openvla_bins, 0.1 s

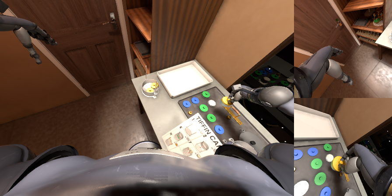R 474 6 559, 1 50 86, 42 -79 46, 2, tips 15 33 124, 16 57 126, 7 45 63, -10 42 56, -22 42 51. L -403 -188 391, 0 51 86, 1 86 -51, 96, tips 15 12 123, 21 -106 124, 4 -106 125, -13 -107 122, -28 -104 102. Base. Camera 1485, 0 -51 -86

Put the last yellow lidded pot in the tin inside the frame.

116 113 128 128 128 129 0 128 128 128 128 128 128 128 128 128 128 128 128 128 128 128 128 128 128 128 128 128 255 128 128 128 128 128 128 128 128 128 128 128 128 128 128 128 128 128 128
